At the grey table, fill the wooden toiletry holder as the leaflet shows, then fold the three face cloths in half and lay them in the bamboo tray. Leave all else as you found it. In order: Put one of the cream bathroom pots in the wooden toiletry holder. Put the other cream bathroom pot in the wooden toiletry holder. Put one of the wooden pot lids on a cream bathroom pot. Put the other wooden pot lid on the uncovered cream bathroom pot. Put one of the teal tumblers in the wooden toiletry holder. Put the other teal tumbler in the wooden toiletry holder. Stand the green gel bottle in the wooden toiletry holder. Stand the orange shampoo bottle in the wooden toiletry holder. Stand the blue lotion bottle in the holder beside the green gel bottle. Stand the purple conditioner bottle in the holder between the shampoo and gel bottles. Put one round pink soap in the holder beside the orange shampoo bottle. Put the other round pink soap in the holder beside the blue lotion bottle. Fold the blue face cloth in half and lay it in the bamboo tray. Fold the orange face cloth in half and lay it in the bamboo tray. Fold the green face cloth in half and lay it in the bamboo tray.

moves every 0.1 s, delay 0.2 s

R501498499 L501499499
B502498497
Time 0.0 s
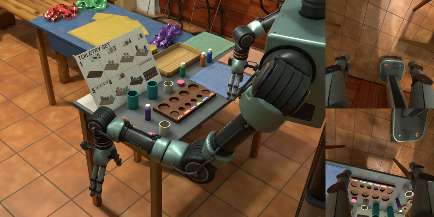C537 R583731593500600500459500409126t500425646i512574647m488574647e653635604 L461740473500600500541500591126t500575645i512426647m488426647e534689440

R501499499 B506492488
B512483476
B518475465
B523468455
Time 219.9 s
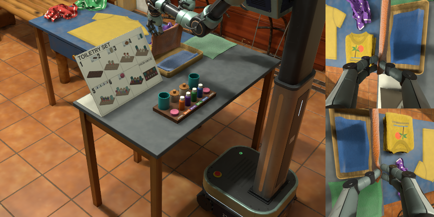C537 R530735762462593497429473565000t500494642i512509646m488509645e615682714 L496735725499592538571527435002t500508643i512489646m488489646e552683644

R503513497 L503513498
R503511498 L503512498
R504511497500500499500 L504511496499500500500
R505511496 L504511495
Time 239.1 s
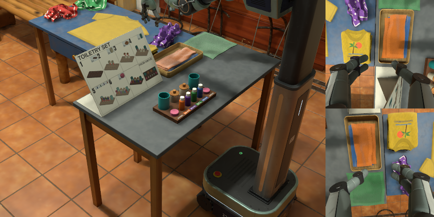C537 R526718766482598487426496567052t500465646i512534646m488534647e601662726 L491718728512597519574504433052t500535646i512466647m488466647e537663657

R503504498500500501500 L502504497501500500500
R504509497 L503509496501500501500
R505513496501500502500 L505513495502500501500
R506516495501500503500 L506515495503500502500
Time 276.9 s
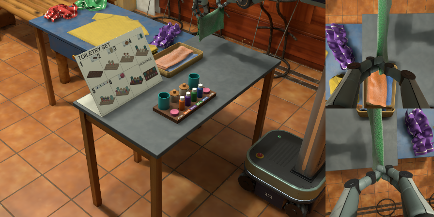C537 R592728805478597491426490567000t500496642i512500642m488511645e670672764 L558728769507597522574510433000t500505643i512500642m488491646e606670695

hold
hold
hold
hold
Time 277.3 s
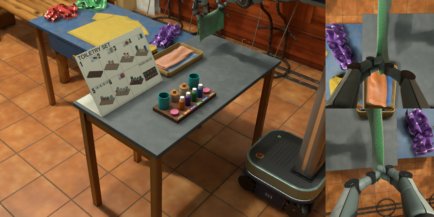C537 R592728805478597491426490567000t500496642i512500642m488511645e670672764 L558728769508597522574510433000t500505643i512500642m488491646e606670695

hold
hold
B500503500
B500513500
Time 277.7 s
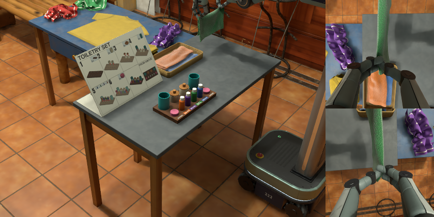C537 R592728805478597491426490567000t500496642i512500642m488511645e670672764 L558728769508597522574510433000t500505643i512500642m488491646e606670695

B500527500
B500542500
B500553500
R496498493501500499500 B500557501
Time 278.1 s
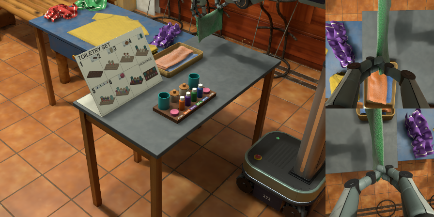C537 R586728799477597490426490567000t500496642i512500642m488511645e663672756 L553727763507597522573510433000t500505643i512500642m488491646e599670688

B499557501
B499553500
B500545500
B500532500
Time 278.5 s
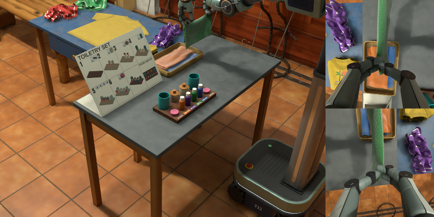C537 R566728776479597491426490567000t500496642i512500642m488511645e646671738 L533728741508597523574510433000t500505643i512500642m488491646e583670669

B500517500
B502508500
B509511500
B518522500
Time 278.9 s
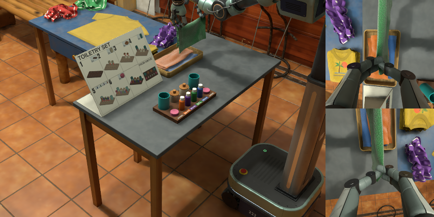C537 R561728771479597491426490567000t500496642i512500642m488511645e640671731 L528728735508597523574510433000t500505643i512500642m488491646e576670662

B527535500
B532543500
B534546500
B531542500
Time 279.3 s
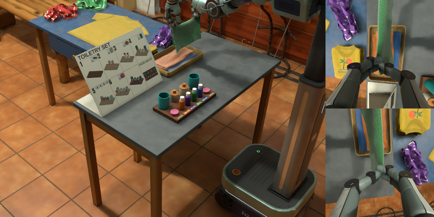C537 R546728770478597490426490567000t500496642i512500642m488511645e623671728 L512727734507597522574510433000t500505643i512500642m488491646e559670660

B526536500
B519525500
B509511500
hold
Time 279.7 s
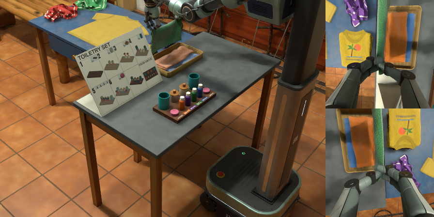C537 R525728765479597491426490567000t500496642i512500642m488511645e604672724 L491728729508597523574510433000t500505643i512500642m488491646e541671656

hold
hold
hold
hold
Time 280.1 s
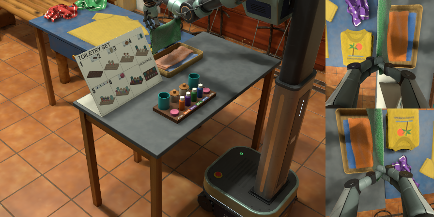C537 R526727766478597491426490567000t500496642i512500642m488511645e603672724 L493727730507597522574510433000t500505643i512500642m488491646e540671656

hold
hold
hold
hold
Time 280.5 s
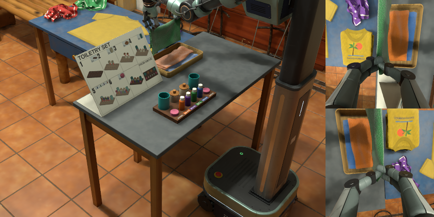C537 R525728765478597491426490567000t500496642i512500642m488511645e603671724 L491728729508597522574510433000t500505643i512500642m488491646e540670656

hold
hold
hold
hold
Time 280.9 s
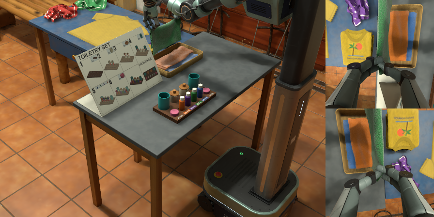C537 R525728765478597491426490567000t500496642i512500642m488511645e603671724 L492728729507597522574510433000t500505643i512500642m488491646e540670656

hold
hold
hold
hold
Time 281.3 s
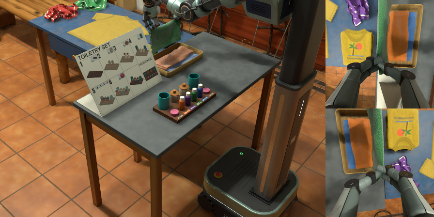C537 R525728765478597491426490567000t500496642i512500642m488511645e603671724 L492728730507597522574510433000t500505643i512500642m488491646e540670656

hold
hold
hold
hold
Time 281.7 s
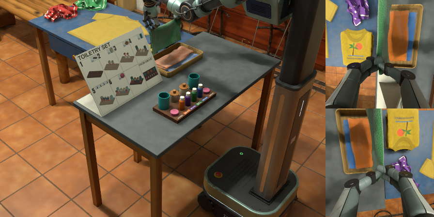C537 R525728765478597491426490567000t500496642i512500642m488511645e603671724 L492728730507597522574510433000t500505643i512500642m488491646e540670656

hold
R501500499501500501500 L500500499501500501500
R500501500501500502500 L500502499
R500502500502500502500 L500503499502500502500
R500502501502500503500 L500503499503500503500
R499502500502500503500 L500504500503500503500
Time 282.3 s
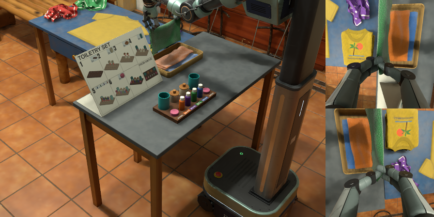C537 R525728766477597492426488567000t500496642i512500642m488511645e604673723 L491729730506597524574511433000t500505643i512500642m488491646e540672655

R499503501503500504500 L499504501503500503500
R498504500503500504500 L499505500503500503500i500506498
R499504501503500504500 L499505500504500503500
R498504501503500504500 L498505500504500504500m500516493
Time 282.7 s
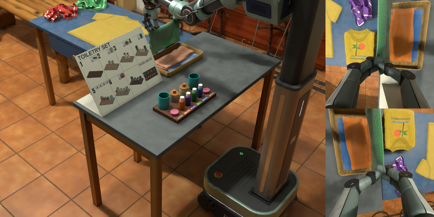C537 R524730766472596495427482566000t500496642i512500642m488511645e605676722 L490731730502596528573518434000t500505643i512500642m488491646e542675653

R499505501503500505500 L499506500504500504500t500485492
R499506500503500504500 L499507501504500503500i500506497
R501509499503500504500 L500509500504500503500
R501509498502500503500 L501510499503500503500
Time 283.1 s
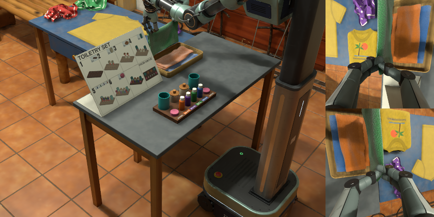C537 R522733767465594500429474565000t500496642i512500642m488511645e607679720 L489734731497594534572526435000t500505643i512500643m488491646e544678651

R504510497502500502500 L503512497502500502500m500517493
R506507495 L506509495
R510505491500500500500 L508506492
R511501491 L510503491
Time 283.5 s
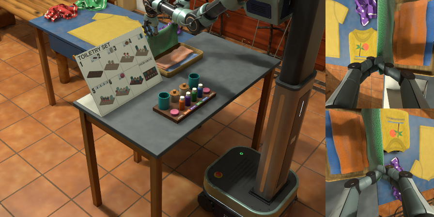C537 R523737767462593503429470564000t500496642i512500642m488511645e610682717 L489739731494593537571530436000t500505643i512500643m488491646e547682649

R511501491499500500500 L511501490t500484491
R510501491499500499500 L511500490500501499500
R510500491499500499500 L511501490
R510500491 L510501490499500499500
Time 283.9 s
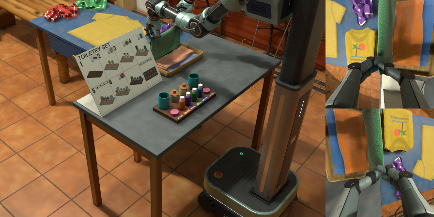C537 R527739763462593502429470564000t500496642i512500642m488511645e613687714 L494740727494593537571530436000t500505643i512500643m488491646e551686646

R510500491499500500500 L510500490
R509500491499500499500 L509500491499500499500
R509500491499500499500 L509501492
R508500492 L508500493500500499500
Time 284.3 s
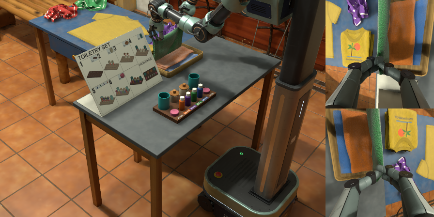C537 R531739759464593500429472565000t500496642i512500642m488511645e616690710 L498741723496593536571528435000t500505643i512500643m488491646e555690643

R508501493499499500500 L508500492500500499500
R507500494 L508500493500500499500
R507499494499500499500 L507500494
R506500494 L506500495499500499500
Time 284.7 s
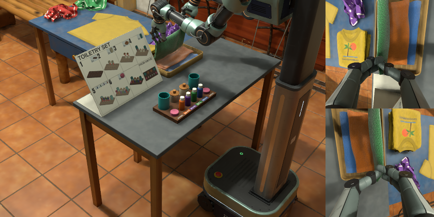C537 R534740757464593499429473565000t500496642i512500642m488511645e618692708 L501742720497593536571527435000t500505643i512500643m488491646e558692641

R504499496 L505499496
hold
hold
R501499499
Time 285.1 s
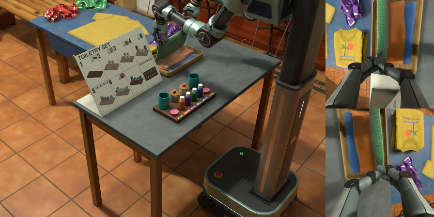C537 R536740755465594499428474565000t500496642i512500642m488511645e619693706 L503742719498594535571526435000t500505643i512500643m488491646e559693641

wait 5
R500500500 L500499500
hold
hold
hold
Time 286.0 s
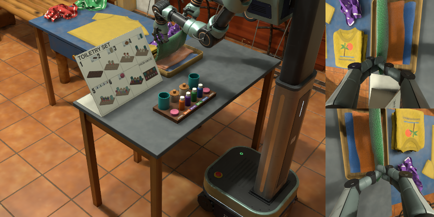C537 R536740755465594499428474565000t500496642i512500642m488511645e619693706 L503742719498594535571526435000t500505643i512500643m488491646e559693641

hold
R502501498499500500500 L502501498
R503503497 L503503497500500499500
R504505497499500500500 L503505497
R504505497498500500500 L503506496500500498500
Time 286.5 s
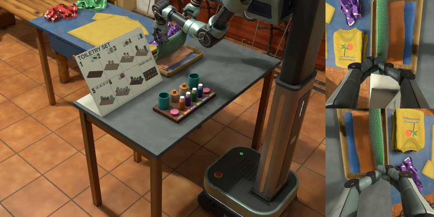C537 R536741755465594498428475565000t500496642i512500642m488511645e619693706 L503743719498594535572526435000t500505643i512500643m488491646e559693640

R504507496 L504506496499500498500
R505508496498500499500 L504507496499500498500
R505508495498499499500 L505508496499501498500
R505508496498499499500 L504509495499501498500
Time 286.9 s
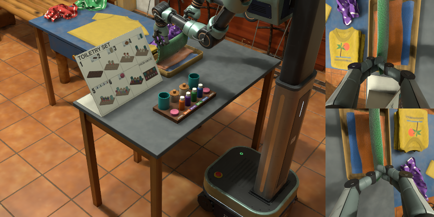C537 R538744753465594496428477566000t500496642i512500642m488511645e620694706 L504746717501594534572523435000t500505643i512500643m488492646e559693640

R506510495498500499500 L505509494500500498500
R507510495498500499500 L505509494500500498500
R507510494498500499500 L506510494499500498500
R507510494498500500500 L507510494
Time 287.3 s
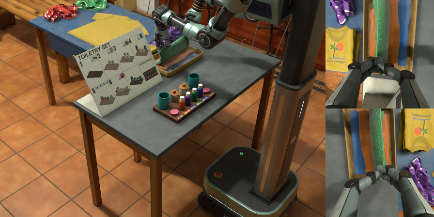C537 R540748751467594492428480566000t500496642i512500642m488511645e622694706 L506750715504594533572520434000t500506643i512500643m488492646e559694638

R507510493498500500500 L508510494500500499500
R507510493 L508509494500500499500
R508510493499500499500 L507509493499500498500
R508511493 L507510493
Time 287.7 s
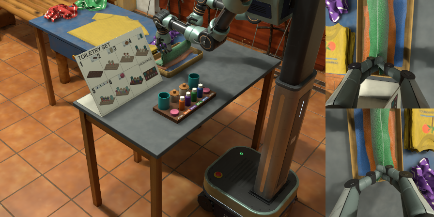C537 R542753749468594490427482566000t500496642i512500642m488511645e624696705 L509755713506594533573518434000t500506643i512500643m488492646e561696636

R507510494499500499500 L507510493
R507510493 L507510493500500499500
R507509494 L506508494
R506510494499500500500 L507509494499500499500
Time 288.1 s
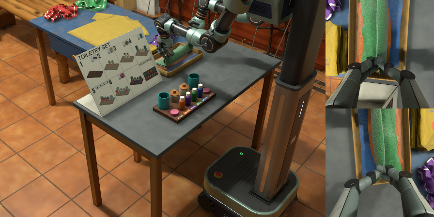C537 R546759746469594488427484567000t500496642i512500642m488511645e626697703 L512760710508594532573516434000t500506643i512500643m488492646e563697634

R506509495 L506508495
R506508495 L505507496
R505507495500500499500 L505507495
R504506496 L505506495
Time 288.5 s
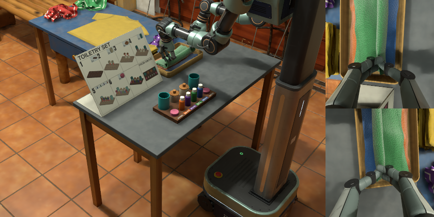C537 R548763744469594487427485567000t500496642i512500642m488511645e628698702 L514763708509595531573515434000t500506643i512500643m488492646e564698633

R503505496 L504505496
R503504497 L503503497
R502502498 L502502498
hold
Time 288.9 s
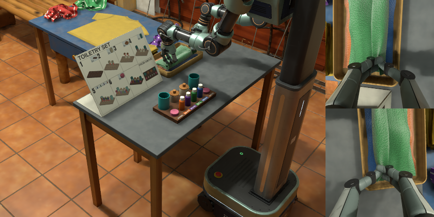C537 R549765743470595487427486567000t500496642i512500642m488511645e629699701 L516766707509595531573515434000t500506643i512501643m488492646e565699632

hold
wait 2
R502499499 L502499498
R504500498 L503499496
R505500497 L504499495
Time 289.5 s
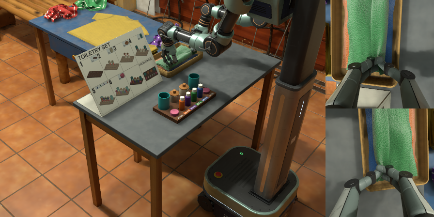C537 R550766742470595487427486567000t500496642i512500642m488511645e629699701 L516767706509595531573515434000t500506643i512501643m488492646e566699631

R505499497t500514493i500494498 L504499496
Rt500507496i500501500m500492496 Lt500491495i500500499m500510495
Rt500493501i500512503m500502500 L501499499t500505500i500488503m500497499
Rt500483503i500519504m500509501 Lt500515502i500481504m500489501
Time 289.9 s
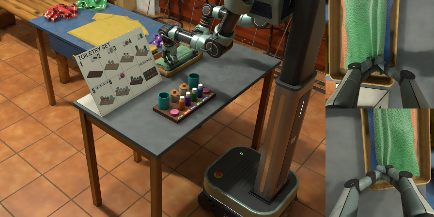C537 R551766741470595487427486567000t500496643i512500643m488511645e631700699 L517767705509595531573515434000t500506643i512500643m488492646e567700630

Rt500481503i500516503m500511501 Lt500517503i500481504m500487501
Ri500512502 Lt500515502i500486502m500489501
Rt500495501 Lt500506500m500495500
Rt500499500m500501500 Lt500501500i500497500
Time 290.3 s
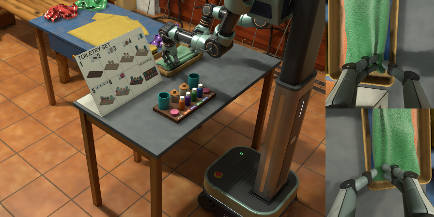C537 R551766742470595487427486567020t500480645i512516646m488519646e631700699 L517767705509595531573515434019t500519645i512483646m488482647e567700630

hold
hold
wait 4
R501495500499500500500 L500495499500500499500
R501491501 L499490498500501498500
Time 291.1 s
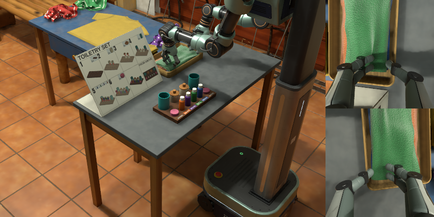C537 R551766742470595487427486567026t500478645i512520646m488521646e631700699 L517767705509595531573515434026t500522646i512479647m488479646e567700630

R500487502498499501500 L499487498500501498500
R500485502t500496500i500505500m500504500 L498484499500500498500t500504500i500496500m500496500
R500482504498500500500t500487500i500514500m500513500 L497482500501500498500t500513500i500488500m500487500
R500481504t500480500i500521500m500521500 L497480500t500520500i500480500m500480500
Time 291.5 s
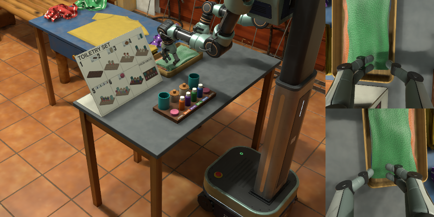C537 R551761742469594485426487566027t500477645i512521646m488522646e631699701 L517762704512594531573512433027t500523646i512478647m488478646e566699630

R498479504499500501500t500475500i500526500m500526500 L497479501t500525500i500475500m500475500
R498479505t500479500i500521500m500522500 L496478503501500499500t500521500i500478500m500478500
R498478506 L496478504
R498478506m500506500 L495478504
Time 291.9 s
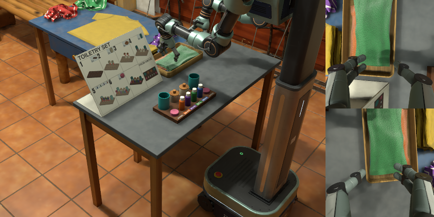C537 R550752745469594483427488567083t500450646i512549647m488549647e630699703 L515752706514594532573512433082t500550646i512451647m488451647e564699631

R497478505500500501500 L496478504
R497478505 L496477504
R497479505i500501500 L496478503501500500500
R498480505 L496480503
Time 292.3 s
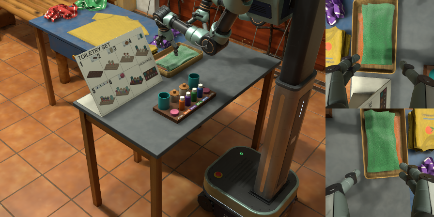C537 R549744747468593483427487567089t500446646i512552647m488553647e628698705 L513744707514594532573512433089t500554646i512447647m488447647e562697633

R498482504 L497482503
R498484504500499501500 L497484503
R499487503 L498486502
R499489502 L498489501501501500500
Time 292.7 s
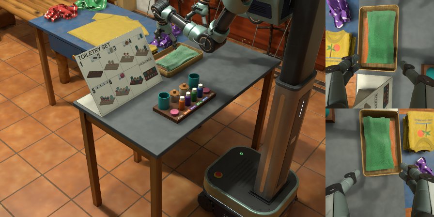C537 R548736750467593483426486566090t500446646i512553647m488553647e626696708 L511736709514593533574513433089t500554646i512447647m488447647e559696635

R500493501 L500493501
hold
hold
hold
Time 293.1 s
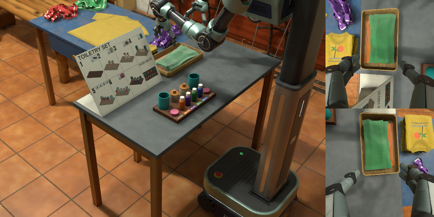C537 R547734750467593483426486566090t500446646i512553647m488553647e625695709 L510734710514593534573513433089t500554646i512447647m488447647e558695636

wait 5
B497499500
B488495500
B475490500
B463485500
B453482499
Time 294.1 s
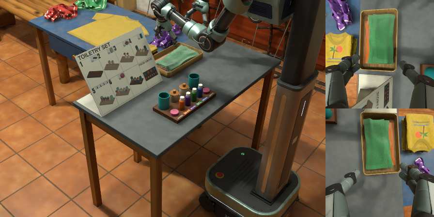C537 R551735749468593483426487566090t500446646i512553647m488553647e631696707 L514735708515593534573512433089t500554646i512447647m488447647e564695634

B445479499
L502498499 B442477499
B443477500
B446478500
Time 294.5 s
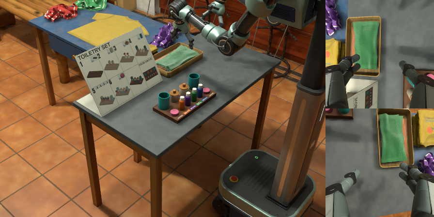C537 R576733740467593483427486566090t500446646i512553647m488553647e653696698 L539733699514593534573513433089t500554646i512447647m488447647e586695625

B455482499
B464486499
B474490500
B486495500
